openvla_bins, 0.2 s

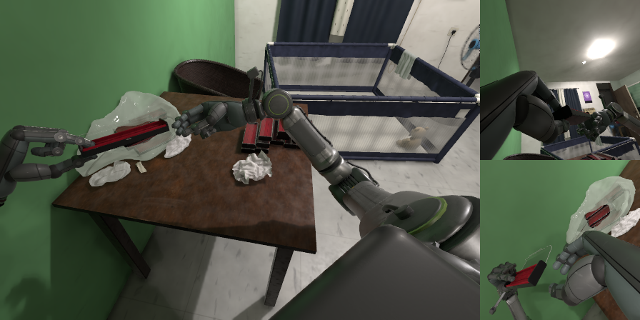R -141 -77 560, -73 55 -40, -63 -32 71, 26, tips 18 34 148, 28 78 149, 7 77 149, -12 48 78, -25 47 71. L -310 -25 450, 80 -14 59, -4 96 29, 0, tips 18 -40 148, 20 -62 148, 7 -54 75, -12 -51 66, -26 -50 61. Camera 1382, 0 -74 -67

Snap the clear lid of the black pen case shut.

128 129 128 126 131 129 57 128 128 128 128 128 128 128 128 128 128 128 128 128 128 128 128 128 128 128 128 128 1 128 128 128 128 128 128 128 128 128 128 128 128 128 128 128
